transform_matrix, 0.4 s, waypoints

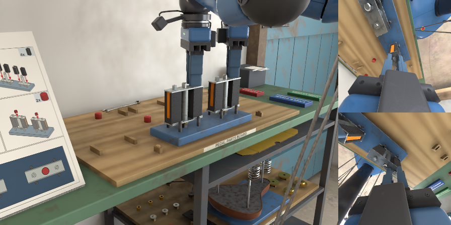R 415 -106 143, 0 0 -100, 75 -66 0, 17. L 414 45 144, 0 0 -100, -84 54 0, 17. Base. Camera -136 627 311, 70 -64 -30, -67 -74 1
right matrix: 0.657 0.754 -0.002 0.415 0.754 -0.657 0.003 -0.106 0.001 -0.004 -1.000 0.143; gripper: 0.017
left matrix: -0.536 -0.844 -0.002 0.414 -0.844 0.536 0.001 0.045 0.000 0.003 -1.000 0.144; gripper: 0.017
base: 0.000 0.000 0.000

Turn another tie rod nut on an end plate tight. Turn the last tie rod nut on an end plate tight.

right matrix: -0.237 0.971 -0.005 0.415 0.972 0.237 0.000 -0.106 0.001 -0.005 -1.000 0.143
left matrix: 0.389 -0.921 -0.002 0.414 -0.921 -0.389 -0.001 0.045 0.000 0.002 -1.000 0.144
